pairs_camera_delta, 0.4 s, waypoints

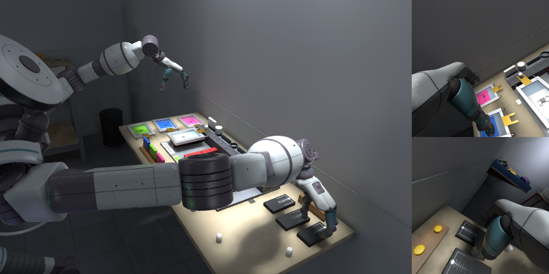R 373 294 985, -3 89 46, 50 42 -76, 68, tips 21 14 153, 30 102 155, 6 102 154. L -169 -266 1553, -3 88 47, -86 21 -46, 119, tips 22 14 152, 30 -130 154, 6 -130 154. Base. Camera 1616, 4 -88 -46

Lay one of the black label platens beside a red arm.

R: position x=+9 y=+24 z=+4 rotation rx=+0.0 ry=-0.4 rz=-0.2 grip=+1 thumb thumb_x=+0 thumb_y=-1 thumb_z=+0 index index_x=+0 index_y=+0 index_z=+0 middle middle_x=+0 middle_y=+0 middle_z=+0 | L: position x=+0 y=+0 z=+0 | base forward=+0 left=+0 turn_left=+0.0
